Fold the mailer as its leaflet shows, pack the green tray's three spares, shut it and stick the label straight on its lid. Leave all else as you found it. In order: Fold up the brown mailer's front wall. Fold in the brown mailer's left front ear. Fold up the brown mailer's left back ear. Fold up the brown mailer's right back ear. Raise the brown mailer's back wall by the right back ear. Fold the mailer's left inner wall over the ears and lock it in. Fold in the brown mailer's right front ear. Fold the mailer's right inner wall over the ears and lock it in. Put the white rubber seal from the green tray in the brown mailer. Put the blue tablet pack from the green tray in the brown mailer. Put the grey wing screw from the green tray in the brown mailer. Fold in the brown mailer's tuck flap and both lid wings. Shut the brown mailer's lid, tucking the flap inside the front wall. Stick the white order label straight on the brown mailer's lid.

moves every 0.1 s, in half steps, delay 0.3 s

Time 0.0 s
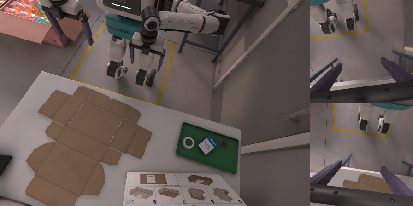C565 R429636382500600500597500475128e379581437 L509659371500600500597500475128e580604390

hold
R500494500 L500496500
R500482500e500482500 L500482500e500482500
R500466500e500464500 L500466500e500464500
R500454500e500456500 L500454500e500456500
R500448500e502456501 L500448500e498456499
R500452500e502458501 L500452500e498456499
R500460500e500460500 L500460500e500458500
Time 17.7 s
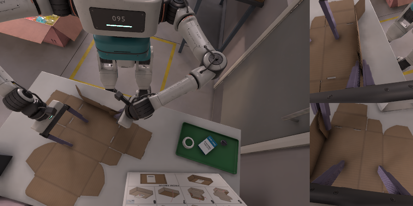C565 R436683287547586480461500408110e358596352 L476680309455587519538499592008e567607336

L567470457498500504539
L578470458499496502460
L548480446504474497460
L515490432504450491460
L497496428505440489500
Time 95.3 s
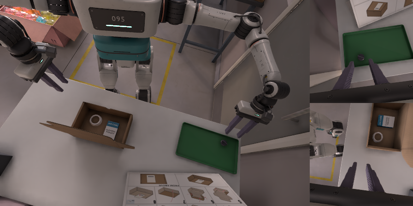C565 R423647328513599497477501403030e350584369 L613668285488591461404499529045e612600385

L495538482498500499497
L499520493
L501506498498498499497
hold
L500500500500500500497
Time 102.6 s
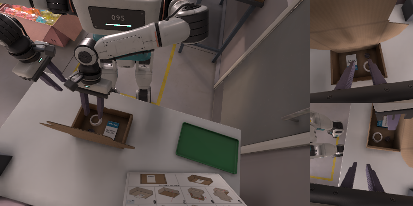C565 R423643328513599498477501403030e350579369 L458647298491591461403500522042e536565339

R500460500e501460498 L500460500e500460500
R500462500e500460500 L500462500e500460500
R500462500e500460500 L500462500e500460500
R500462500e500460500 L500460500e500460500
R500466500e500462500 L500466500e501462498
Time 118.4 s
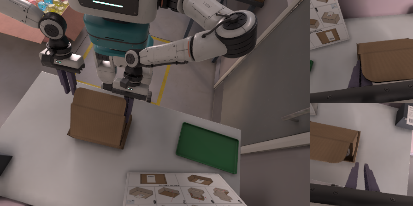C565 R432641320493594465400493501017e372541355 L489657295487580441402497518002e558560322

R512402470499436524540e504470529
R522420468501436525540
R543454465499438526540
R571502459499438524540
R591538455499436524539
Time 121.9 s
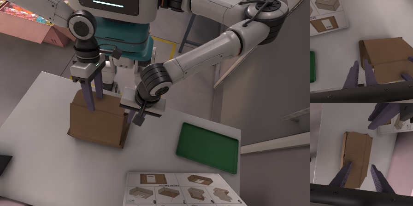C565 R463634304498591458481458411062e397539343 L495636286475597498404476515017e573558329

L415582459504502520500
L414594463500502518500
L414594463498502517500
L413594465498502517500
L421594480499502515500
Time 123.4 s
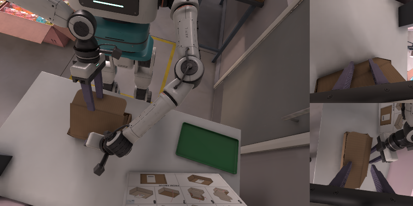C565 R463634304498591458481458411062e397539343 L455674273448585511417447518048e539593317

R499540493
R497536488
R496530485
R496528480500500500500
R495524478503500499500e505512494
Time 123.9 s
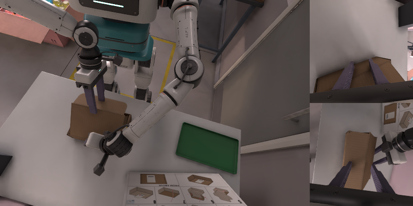C565 R462643304498591458481458411062e399544340 L455674273448585511417447518048e539593317

R495522478504500500500e501512494 L499502502502500501500
R494520480505500498500
R495520482506500496500
R496520485507500499500
R498522490504500500500
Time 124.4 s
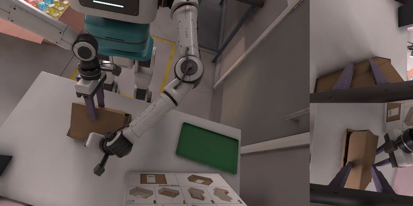C565 R462649300499592462481462409062e399548338 L455674273448585511417447518048e539594317

R499524497503500499500
R499526502
R501528503500500500500 L499500502
R501532507
R501530507503500499513
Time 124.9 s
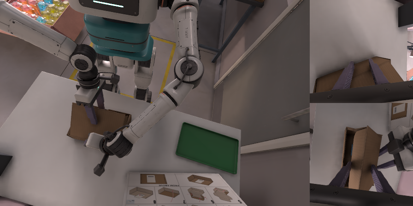C565 R461655299500594466480467408063e399553336 L455674273448585511417447518048e539594317

R502522514515500496500
R505514522527500495533
R506506525532500493500
R506502525530500492513
R506508525523500493500
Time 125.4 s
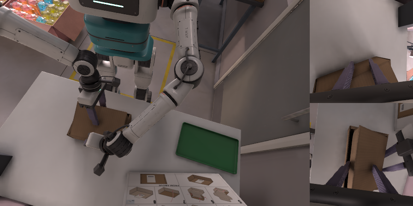C565 R462661302501597476480476405093e398557334 L454674273448585511417447517048e539594317

R504516520515500496500e497514496
R502524514e504512495
R500528509e504516495
R502528505e503520495
R501526503503500499500e504514495
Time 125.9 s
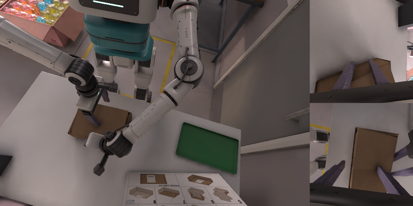C565 R463663306505600492479493402106e396562333 L454674273448585511417447518048e539594317

R501518503
R501514503
hold
hold
R499500502 L500502491
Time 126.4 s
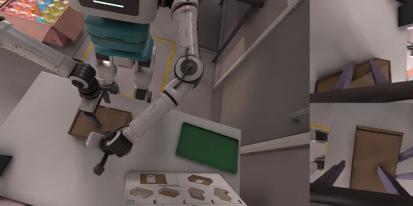C565 R463667306505599491479492403106e397563333 L454674273448585511417447518048e539594317

R500484500 L499498484
R501462498 L507484481
R498440504503500499460 L520464481
R481426520503500499460 L542446478
R462420533501502498460 L559436480
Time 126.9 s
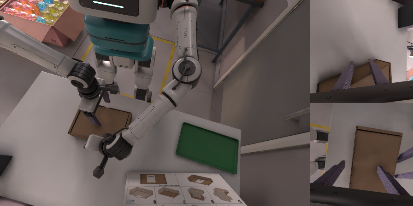C565 R463661306506600493479494402106e396562333 L456672270448585511417447517048e538594317

R441436538501508494500 L569436487e555458502
R430460535502516486500 L575438492e559458506
R426490515506530474500 L579442494
R427510494507544463500e382540574 L579444494
R429518481507550457460e388552586 L563454495
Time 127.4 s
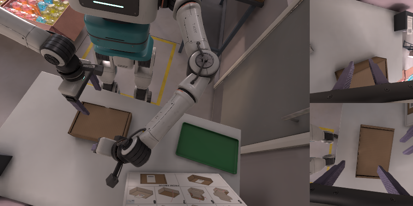C565 R451645314511599493473496404106e378553345 L471656266448585511417447517048e551584317

R428516479506550456460 L544466497
R426516478506550456464 L522484500
R426516473506552456500
R426516473506552456500
R424514472506550456500
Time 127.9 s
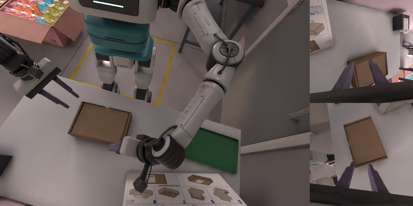C565 R429649309548586484433524429028e348568369 L486645264448585511417447518048e561578320

R424512472506550456500
R423512472506550456500
R421512471506550456500
R419512470506552456500
R418512472506552456500
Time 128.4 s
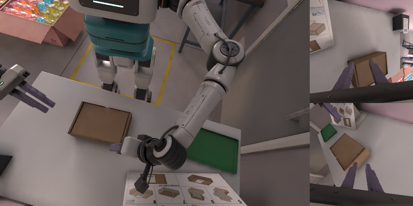C565 R410652303566565462425555464028e339582393 L486645264448585511417447518048e561578320

R416512471506552456500
R415510470506552456500
R415510470504552455500
R412512471504552455500
R410512470506552456500
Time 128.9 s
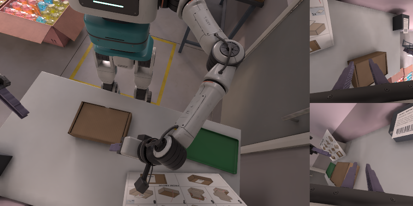C565 R387656295562540433446584501028e338587402 L486646264448585511417447517048e561578320

R407514471506552456500
R410514474505550458500
R425512480504542464500e502510487
R445510485503530475500
R471502491502516487500
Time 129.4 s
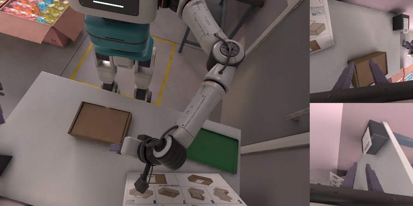C565 R362660287536523410491597522028e338591401 L486646264448585511417447517048e561578320

R492502498500506496500
R500500500
hold
hold
hold
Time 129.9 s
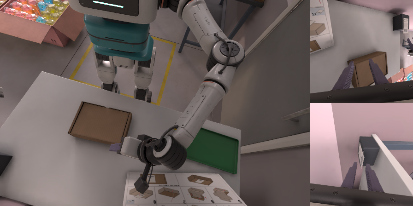C565 R355662286526520406507597523028e339592400 L486646264448585511417447517048e561578320

R500498500
hold
R501498498
hold
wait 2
R504504487
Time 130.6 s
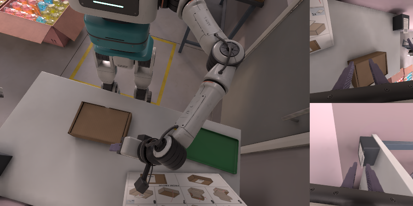C565 R355661285526520406507597523028e339592400 L486646264448585511417447517048e561578320

R509508469
R514512449
R516516439502500501500
R515514445
R511510459
R508506475
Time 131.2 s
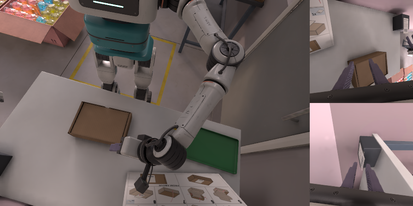C565 R357663277526520406507597523028e340597392 L486646264448585511417447517048e561578320

R505502485500500500472
R502498492
R499494497
R500494500
hold
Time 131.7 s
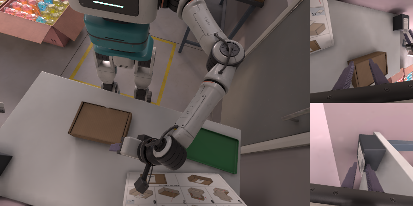C565 R360665268526521406506597523028e342599386 L486646264448585511417447518048e561578320

hold
hold
hold
R499476497 L487508518495498491460
R500452496 L472516540491496482460
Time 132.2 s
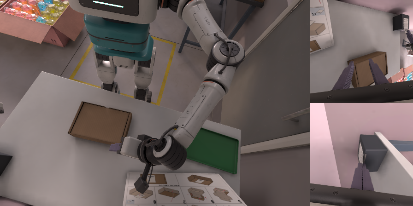C565 R359664268526521406506597523000e342599387 L486646264448585511417447517048e561578320

R509430495 L457520561484494472460
R522422500 L449526573483494467500
R554440508e491478527 L453522566484496472462
R584466514498500499500e496492518 L466516548488496479500
R600478517e499502506 L484510523
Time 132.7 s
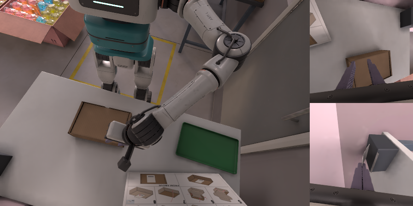C565 R362650267526521406506597523000e340593392 L477650277465594500408466519017e559569320

R604482519498502499500e502506496 L497504507
R604482519e502502486
R604484519 L500500500500500500500
R602482518
R604482519
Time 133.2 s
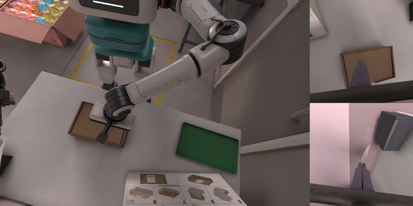C565 R389643272526520405508597522000e340593393 L473653283474596494405476519000e553563320

R603484521
R603482521
R604482519
R603484521498500499500
R598490527
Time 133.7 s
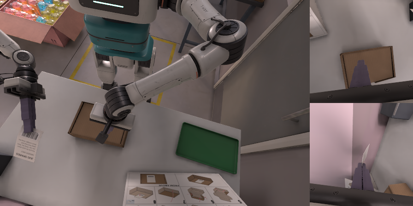C565 R417638278525519405507597522000e343596381 L473653283474596494405476519000e553563320

R592500535500498500500
R584512547502496501500
R574524558502494501500
R567536568500492500500
R561542572502492501500
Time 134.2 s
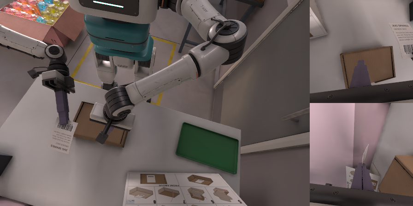C565 R444637287527519406507597522000e354606365 L473653283474596494405476519000e553563320

R548538561502494501500
R535528543502494501500
R518514522
hold
hold
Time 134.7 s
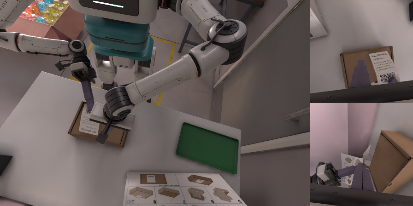C565 R459646304532521408505597524000e363618362 L473653283474596494405476519000e553563320

R498500499
hold
hold
R500502500
R498502499
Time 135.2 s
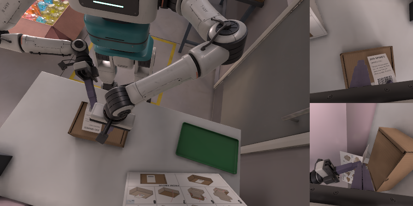C565 R459647305533521408504597524000e363619362 L473653283474596494405476519000e553563320

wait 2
R500500500
hold
R500506500
R499516502
R499528502 L492502503
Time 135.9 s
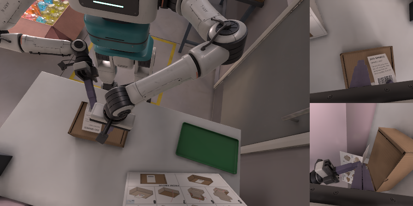C565 R459647305533521408504597524000e363619362 L473653283474596494405476519000e553563320

R497540501500502500500 L478504505
R498544504 L460510510
R500538509 L445516513
R502530510 L438520514
R503526508e507506499 L442526514
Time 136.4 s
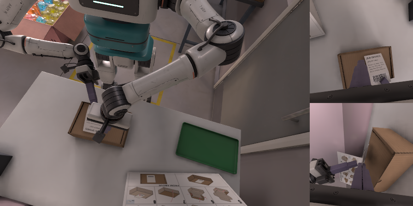C565 R459656305532521408505597524000e364622364 L466654285474597494405476519000e549564319

R503518504 L460532510
R500508500 L482534505
L497532501
L502526501
L500522500
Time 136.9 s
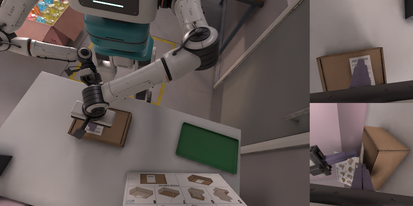C565 R459661307532521408505597524000e366624364 L455661287475597494405476519000e538568317

L500518500
R500500500500500500514 L500518500
hold
R501500503
hold
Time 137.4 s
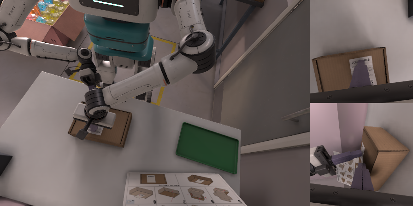C565 R459661306532521408505597524000e366624364 L456665287474596494405476519000e538570316

hold
hold
hold
hold
R496500505
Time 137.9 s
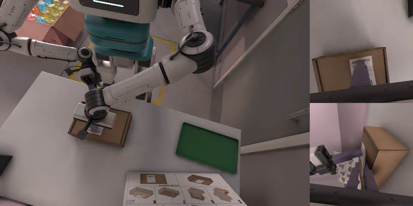C565 R459661307532521408505597524014e366624365 L456665287474596494405476519000e537571316

R490496520
R479492534500500500516
R466488543
R452486544 L500508500
R443486539 L501494503
R447488532 L504482520
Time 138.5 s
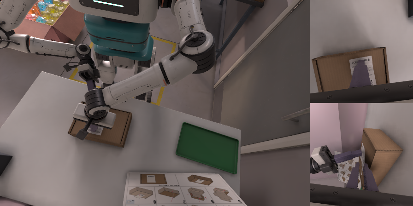C565 R454659314532521408505597524014e361623369 L456665287474596494405476519000e537571316

R458490527 L507478546e514464507
R474492516 L510490547
R490498506 L508510530
R498500499 L503522512
L500526504
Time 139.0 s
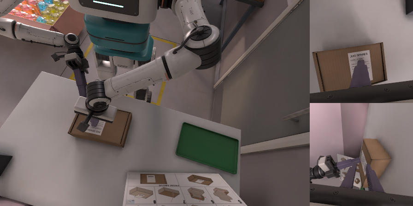C565 R442656323532521408505597524030e351615380 L457662296474596494405476519000e540565317

L499522502
hold
L501506503
L502492505
L505480522
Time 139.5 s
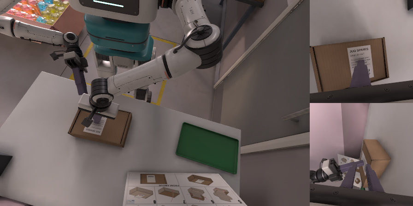C565 R442656323532521408505597524030e350615380 L457665297474596494405476519000e540566317

L508478544
L509490546
L508510530
L502522514
L500528504
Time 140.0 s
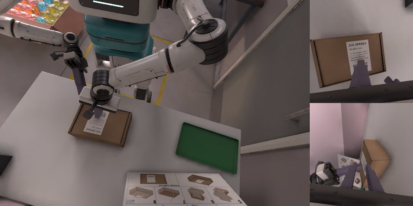C565 R442656323532521408505597524030e350615380 L459662304474596494405476519000e542562318

L499522502
L500512500
L500498500500500500540
L501474498
L514442494
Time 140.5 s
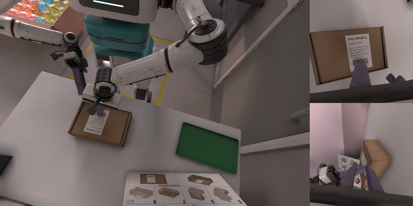C565 R442656323532521408505597524030e350615380 L459666306474596494405476519000e541563318

L537418487e550456520
L549420481e558460523
L544440481
L530466488503500499500
L513486495
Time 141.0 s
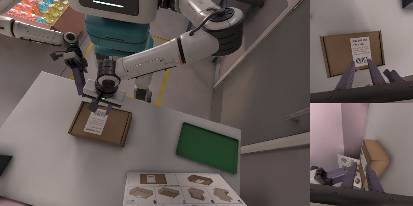C565 R442656322532521408505597524030e350615380 L466650303474596494405476519040e551555322

hold
hold
hold
hold
hold
hold
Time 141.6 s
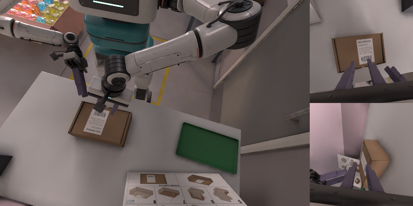C565 R442656322532521408505597524030e350615380 L470646302474597495405476519040e555554323

hold
R485490495495506497500
R465476490490516497500
R445462485484524497500
R434454481479530497500e499504506
R439460484484526497500e504502502
R457470488488520497500 L500502500
R477484493492512498500
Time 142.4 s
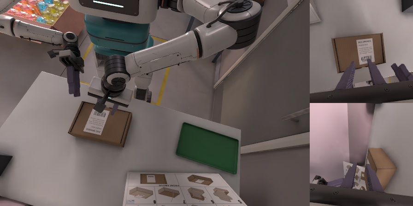C565 R429647319514508401511599510030e350616383 L470646302474597495405476519040e555554323

hold
hold
hold
hold
hold
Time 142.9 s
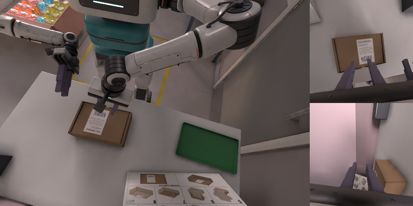C565 R425644318507504400513599504030e350616383 L470646302474597495405476519040e555554323

hold
hold
hold
hold
hold
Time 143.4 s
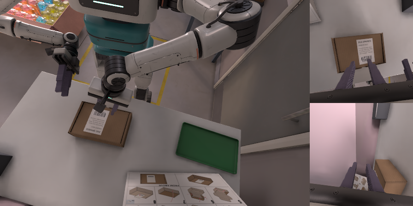C565 R425644318507504400512599504030e350616383 L470646302474597495405476519040e555554323

hold
hold
hold
hold
hold
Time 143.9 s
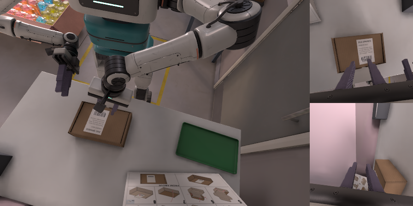C565 R425644318507504400512599504030e350616383 L470646302474597495405476519040e555554323

done
